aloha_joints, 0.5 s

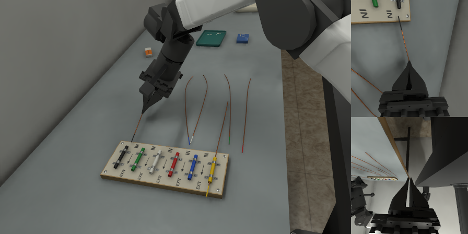R joints 6 -23 151 41 43 -74, 223 -184 880, 4 74 -67, -100 8 3, 4. L joints 34 58 58 40 109 -55, 573 63 833, 50 6 -86, 86 6 51, 0. Camera 290 520 1214, 32 -72 -61, -94 -33 -10
[0.595, 1.015, 1.007, 0.704, 1.910, -0.967, 0.00, 0.111, -0.398, 2.635, 0.722, 0.744, -1.284, 0.05]

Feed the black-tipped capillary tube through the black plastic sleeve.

[0.575, 1.015, 1.007, 0.705, 1.884, -0.981, 0.00, 0.111, -0.398, 2.635, 0.722, 0.744, -1.284, 0.05]
